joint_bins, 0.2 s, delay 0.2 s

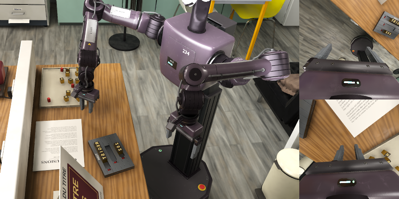R joints 107 47 -120 105 -70 6 -59, 467 -233 888, 1 0 -100, 42 -91 0, 33. L joints 157 45 -147 101 -82 40 126, 456 333 1126, 0 0 -100, 0 -100 0, 110. Torso joints 714. Base. Camera 1175 827 2029, -56 -52 -64, -74 67 10

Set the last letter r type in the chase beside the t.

132 160 126 131 122 122 130 77 128 128 128 128 128 128 128 255 128 128 128 128
